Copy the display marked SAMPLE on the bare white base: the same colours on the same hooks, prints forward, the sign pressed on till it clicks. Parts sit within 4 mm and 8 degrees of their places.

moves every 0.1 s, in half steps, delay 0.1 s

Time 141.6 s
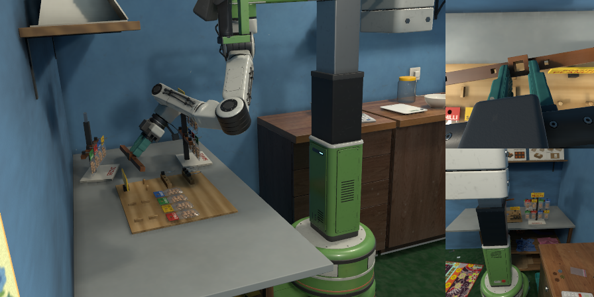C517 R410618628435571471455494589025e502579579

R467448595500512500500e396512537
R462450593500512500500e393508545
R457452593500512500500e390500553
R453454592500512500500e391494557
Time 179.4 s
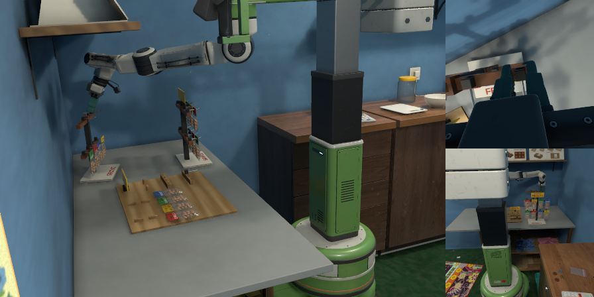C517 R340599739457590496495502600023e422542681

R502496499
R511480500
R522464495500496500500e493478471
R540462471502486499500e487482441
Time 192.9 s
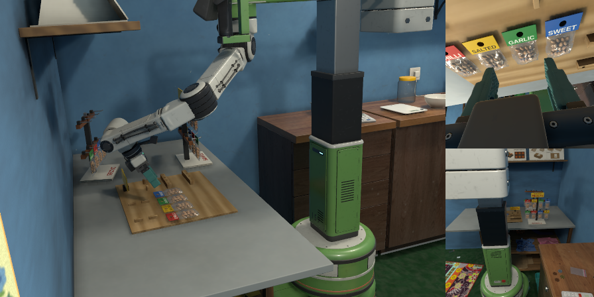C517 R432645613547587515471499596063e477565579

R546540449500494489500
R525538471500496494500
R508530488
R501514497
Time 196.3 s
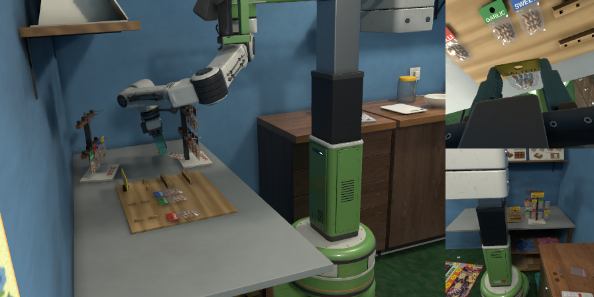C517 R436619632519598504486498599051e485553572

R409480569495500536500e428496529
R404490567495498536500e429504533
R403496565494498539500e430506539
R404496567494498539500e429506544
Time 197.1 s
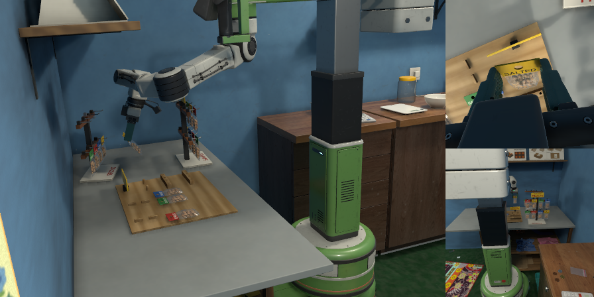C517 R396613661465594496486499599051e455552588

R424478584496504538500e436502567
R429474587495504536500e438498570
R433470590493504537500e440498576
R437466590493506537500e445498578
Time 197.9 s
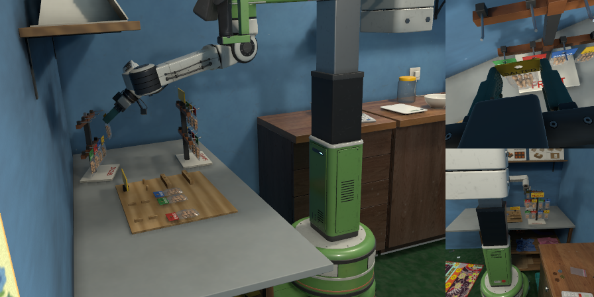C517 R368601699422563495494500600051e430552619

R461502522497502510500
R475508503
hold
hold
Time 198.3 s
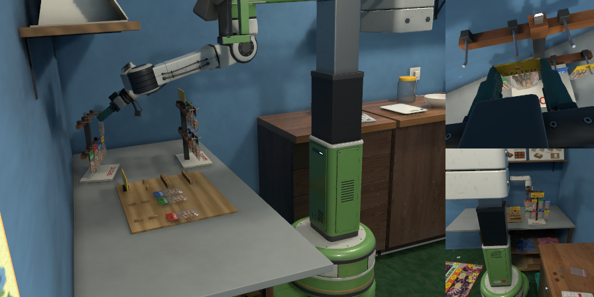C517 R361601703418557495495501600051e427552626

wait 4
R502500499
hold
hold
hold
R488500498501500502500
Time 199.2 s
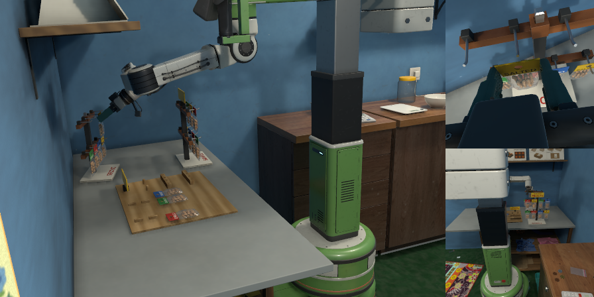C517 R361601703418557495495501600051e427552626

R478502498
R474506500503500501500
R477506501
R476506499
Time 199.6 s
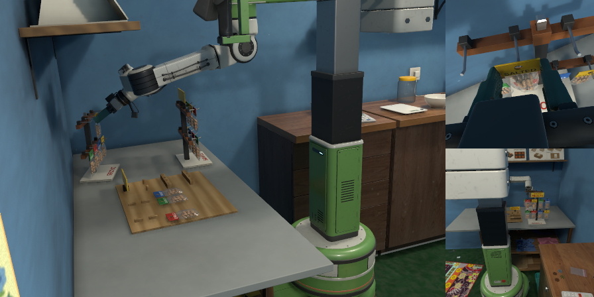C517 R357602703418557496495500600051e427553626

R476506499e496496510
R480508499
R487508499
R494504500
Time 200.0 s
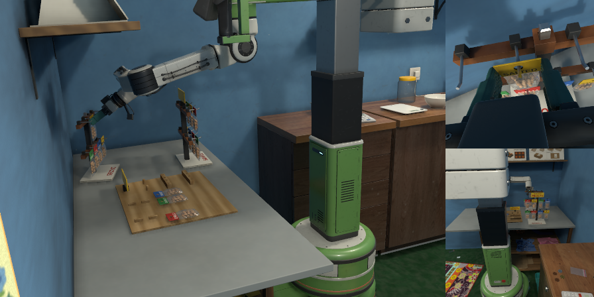C517 R352604703418557496495500600054e426553627

hold
R500498500500500500494
hold
R500500500
hold
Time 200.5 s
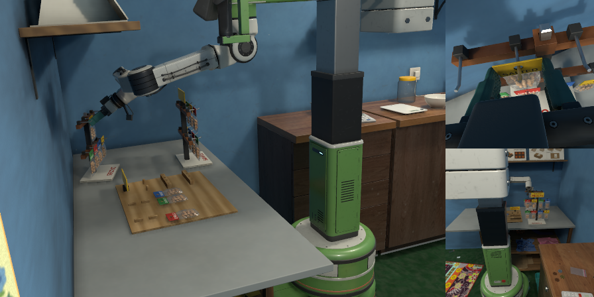C517 R352604703418557496495500600056e427553628

hold
hold
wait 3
R501498502
hold
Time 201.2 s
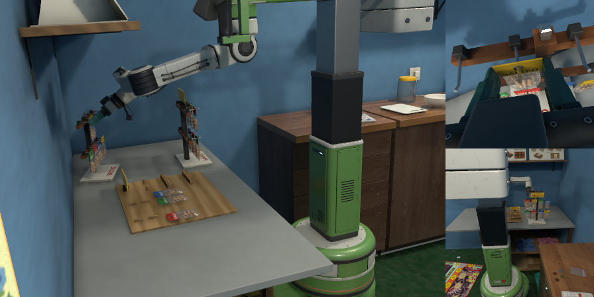C517 R352604703418557496495500600057e426553628

hold
hold
R500498500500500500510
R500498500500500500507
hold
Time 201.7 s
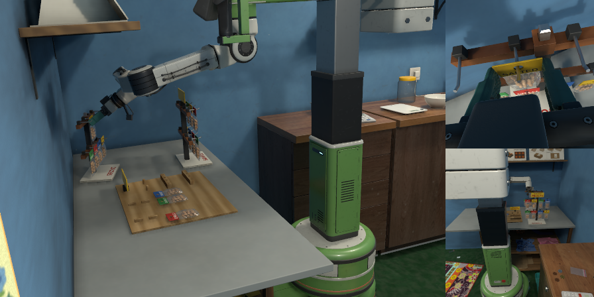C517 R352604703418557496495500600057e426553628

hold
hold
hold
R509494501
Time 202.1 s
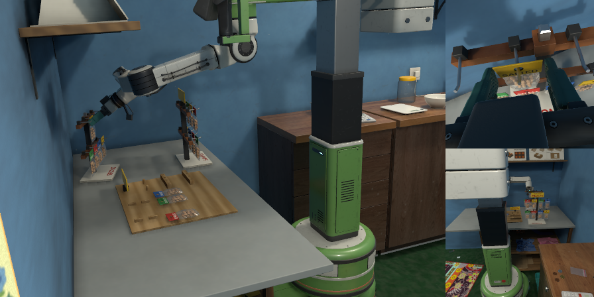C517 R352604703418557496495500600064e426553628

R526482500
R542476496499498498500
R552480490501498493500e504486479
R556500473502498484500e513492462
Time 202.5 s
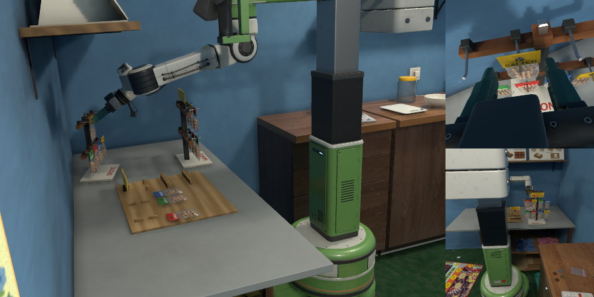C517 R358601703418558496495500600064e427553626

R557526449505496474500e524504447
R559544433505494465500e535514436
R562550428507494463500e540518434
R562548430508494462500e543516435
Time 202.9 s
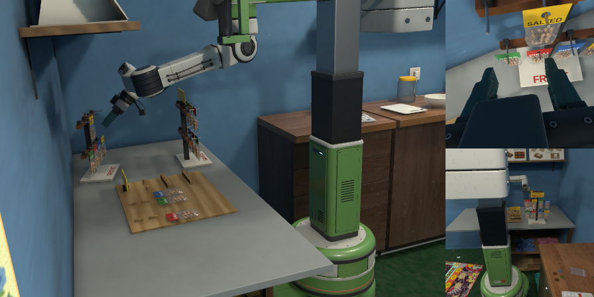C517 R370606691432573496491498600064e431553616

R562548430508494460500e546518438
R562548430508496460500e550518441
R564550429508496462500e551518445
R564548429507494463500
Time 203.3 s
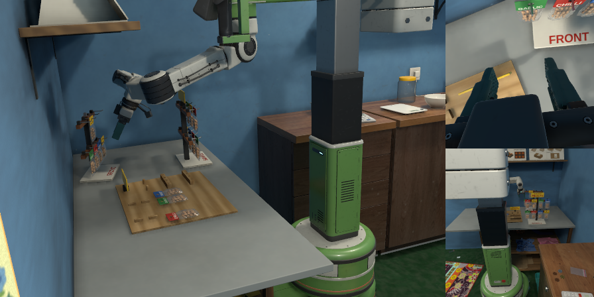C517 R384617676454589498487495599064e441556603

R564546429507494463500
R564544429508494462500
R564544429508494460500e552516462
R563544432506494461500e547514468
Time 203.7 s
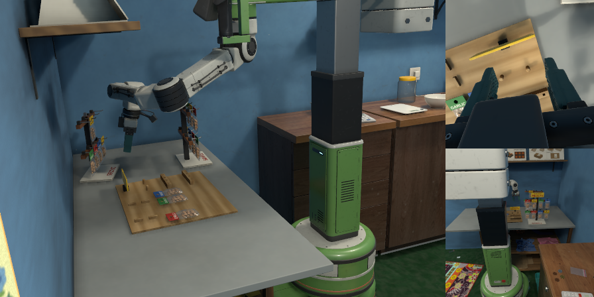C517 R398626661480598502481494598064e453561592

R563542432507496463500e550514469
R565542431507496463500e550518474
R564542429507494463500e545516478
R563542432507494463500
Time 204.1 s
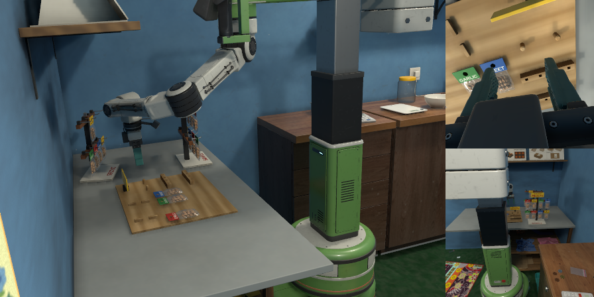C517 R411636646508599507476495597064e464564586

R563540432507494463500
R563538432507496463500
R562538430507496463500
R561540432507494463500e521516498
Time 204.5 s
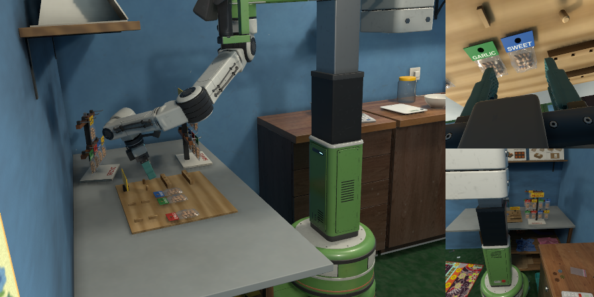C517 R425644631534593513471497596064e472568582

R557540438505494465500e513514501
R543542452505496474500e507516506
R526542472503500486500
R511530489500500494500
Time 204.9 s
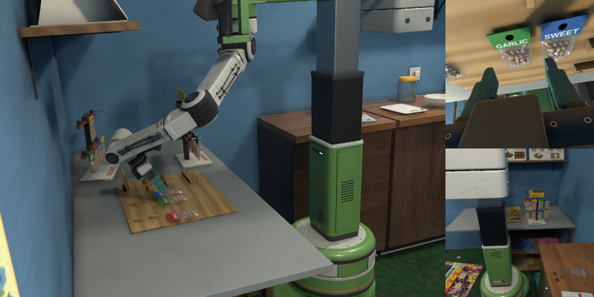C517 R435653620553583519467500594064e476572583

hold
R500502500
hold
hold
R498516501
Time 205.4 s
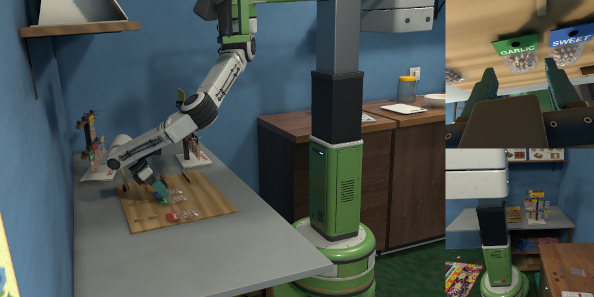C517 R436656619554582518467501594064e476574584

R498534501
R500540500502500499500
R499534498
R500520500
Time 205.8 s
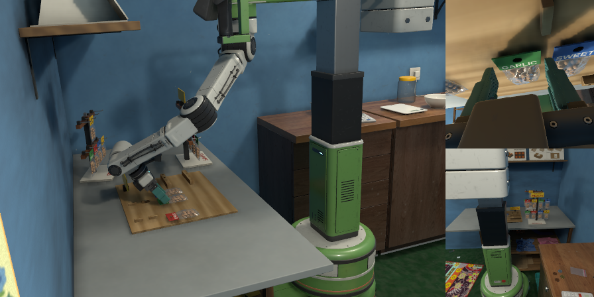C517 R436663619554582519467500594064e475577586

hold
hold
R500500500500500500486
hold
hold
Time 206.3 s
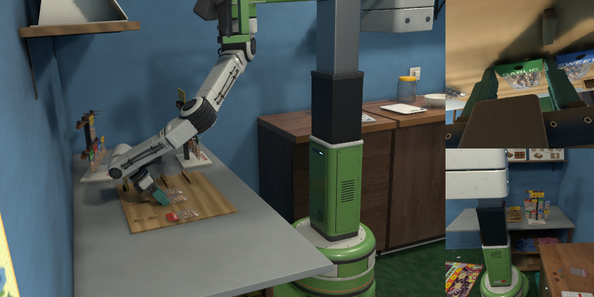C517 R436664619554582519467500594064e474578587

hold
hold
R501500502
R500490504499500503500
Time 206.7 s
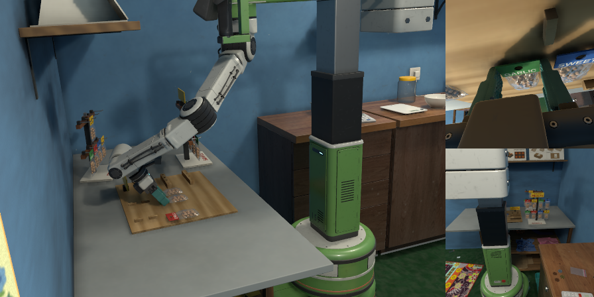C517 R436664619554582519467500594052e474578587

R498470505500500504500
R493444509498504512500e513466473
R485422521498510522500e516454465
R480410532499514529500e518450465
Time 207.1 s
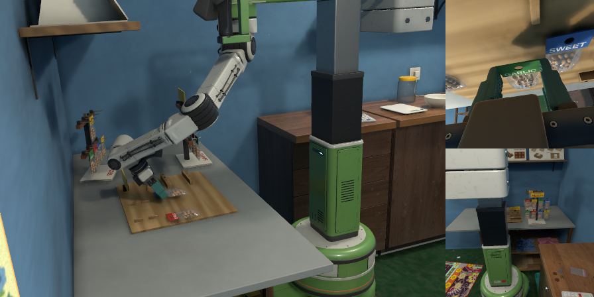C517 R435656621549585517469499595051e476575584

R477404535497514531500e515450468
R476402536496514532500e509450475
R473404541496514532500e503452480
R470410549496514534500e493458488
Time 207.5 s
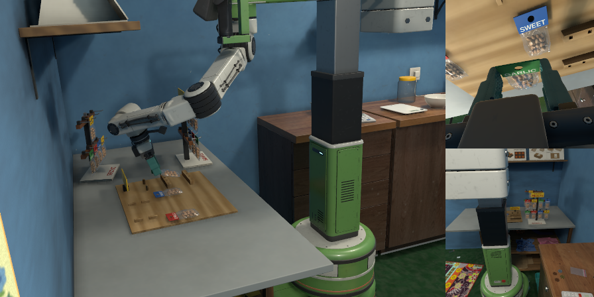C517 R430635628529595510480496598051e479564577

R466416559496512534500e481464495
R460426568496510534500e467470505
R456438578496508534500e452478515
R451452587498504533500e440486527
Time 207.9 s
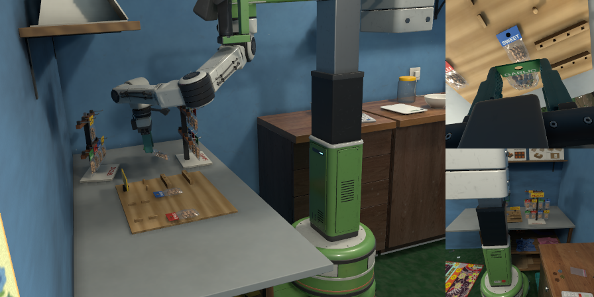C517 R422619641505600505490495599051e475556576

R449468592497500531500e429492537
R447482594497498529500
R449492598498498527500
R446498597497496525500
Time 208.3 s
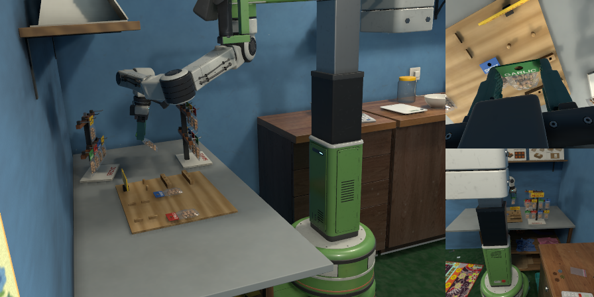C517 R411613661482598503492496600051e460554584

R446502595497496525500e422508574
R444500596498496527500e426502577
R440496593497496529500e431502581
R438490592497498529500e437498584
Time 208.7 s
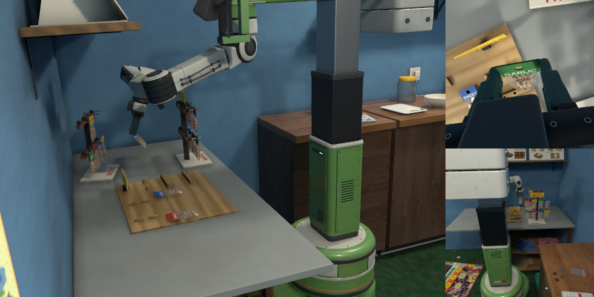C517 R399613682464593500489496599051e443556600

R437486590496500532500e442492586
R434480587495502535500e449492587
R430474584495502535500e455490587
R429470580495502535500e461486585
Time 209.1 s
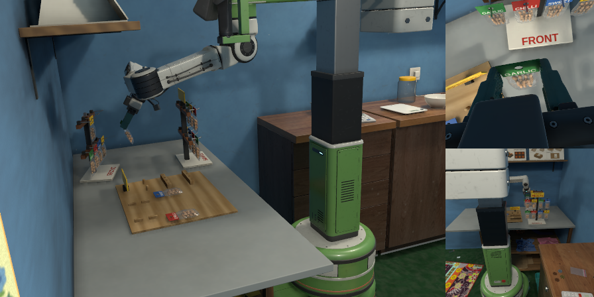C517 R385609701443582497490497599051e431555618

R427464577493504537500e466482583
R429462570493506537500e472478576
R432466562492506533500e479480565
R440478544495504526500e486486551
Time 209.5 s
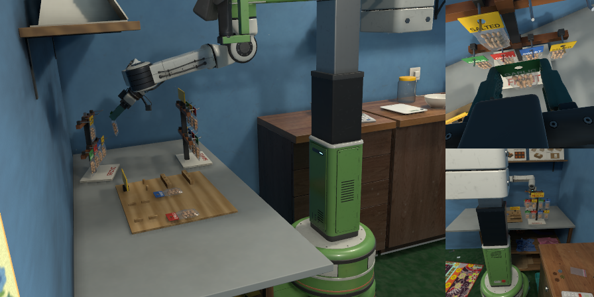C517 R370602717424565496494499600051e423551636

R451494522497502514500e494498533
R467504505499500507500
R485504500499500503500
hold
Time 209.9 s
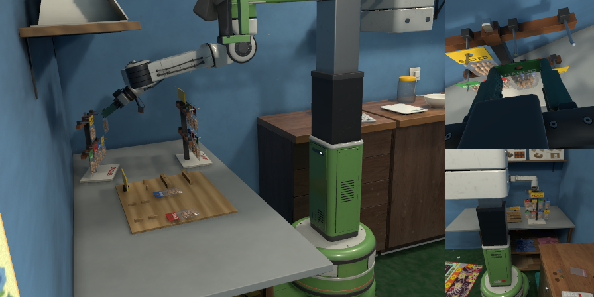C517 R361601722418557495495501600051e422550644

hold
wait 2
R490500496
R478502494502500499500
R474504495
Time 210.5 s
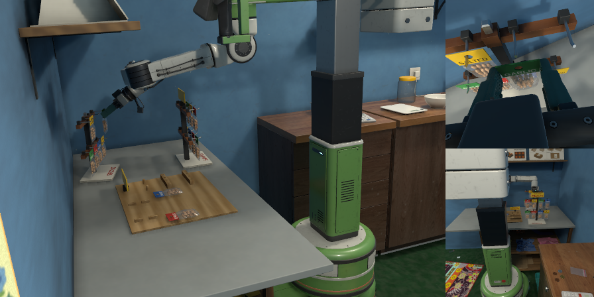C517 R360601722418557495495501600051e422550644

R477506496
R476506499
R476506499
R480508499
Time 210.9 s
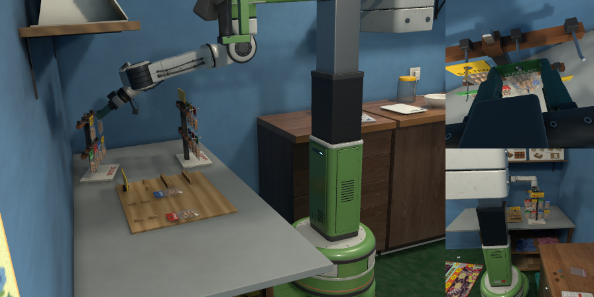C517 R354602721418557496495500600051e422551644

R485508500e499498507
hold
hold
hold
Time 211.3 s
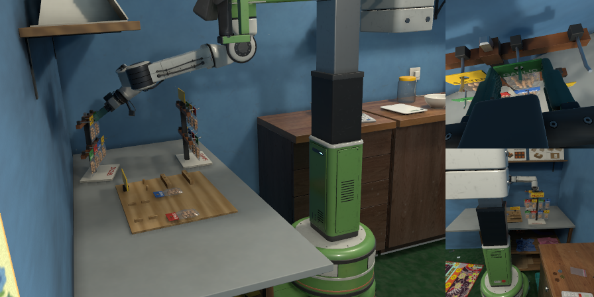C517 R351604721418557496495500600055e422551645

R499500498500500500493
R500500500500500500510
R500500500500500500508
hold
hold
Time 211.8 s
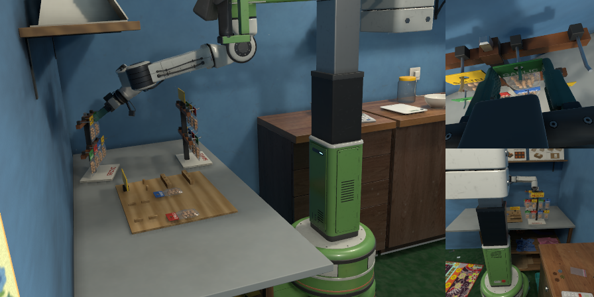C517 R351604721418557496495500600057e422551645

hold
hold
R504498500
R520486501
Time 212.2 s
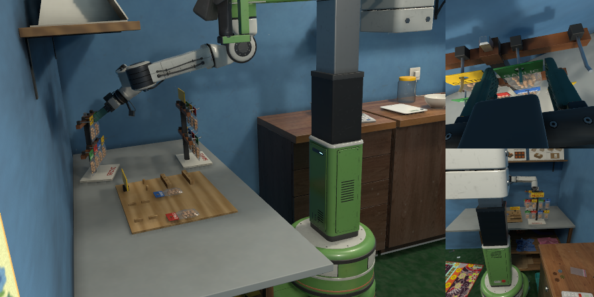C517 R351604721418557496495500600064e422551645

R537474500
R549468493500500496500
R555466482502498488500e501476470
R565466459504496479500e506474450
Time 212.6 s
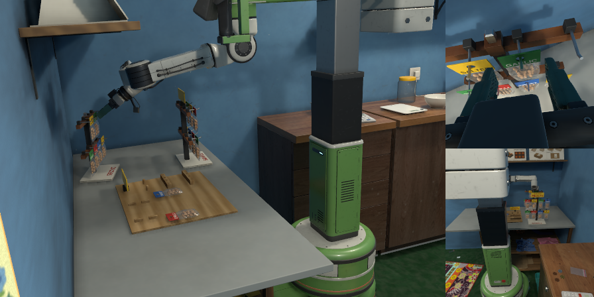C517 R358600720419558496495500600064e422550642

R577468439507496469500e515480429
R578474426507494463500e522488420
R577480424506494461500e526494420
R573494425507496458500e531502423
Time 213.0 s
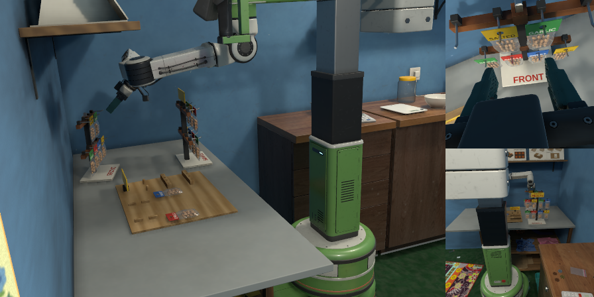C517 R373593709432573496492497600064e424545629

R566508424507498458500e537512425
R558526425505498459500e540522432
R552542425505498459500e544532437
R545562426505500459500e548542442
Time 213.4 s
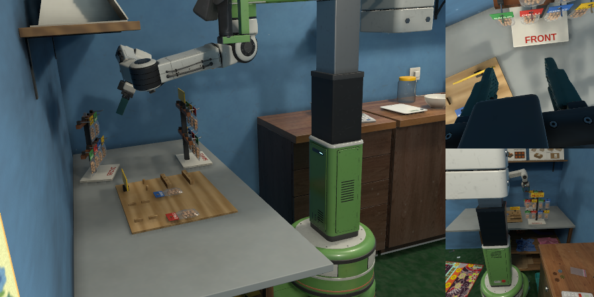C517 R387594693456590499488495599064e432547613

R537576427504502462500e550550448
R533584431505502464500e546548460
R530588434505502464500e545548467
R531588433505500464500e543546474
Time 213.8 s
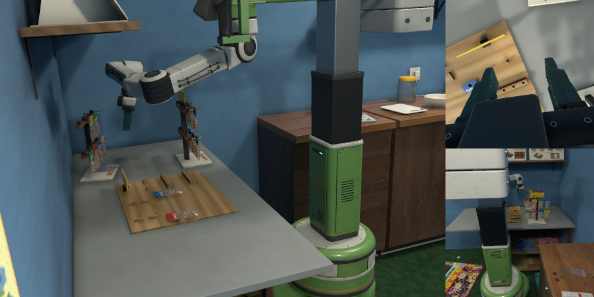C517 R395610677483598502488495599064e442557602

R538586433505498464500e542544477
R546580432505496464500
R554576431505492464500
R560568430505490464500
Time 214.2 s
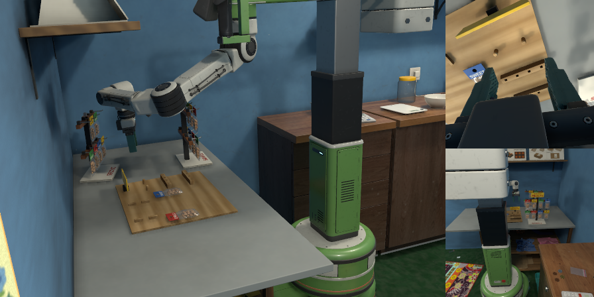C517 R403628663510599506486495599064e452567597

R565564431505490464500
R567558432505488464500e543528485
R570554433505486464500e542522485
R568552438504486466500
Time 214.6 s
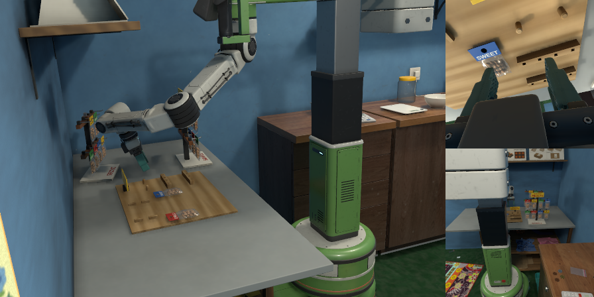C517 R417642648535593512477496597064e462575593

R560552446503488469500
R540546465501492480500
R517540483501496491500
R507524495
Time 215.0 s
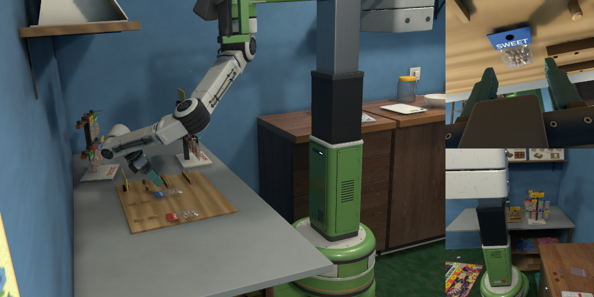C517 R429653637553583518467500595064e469580592

hold
hold
hold
hold
R497516499499500498500
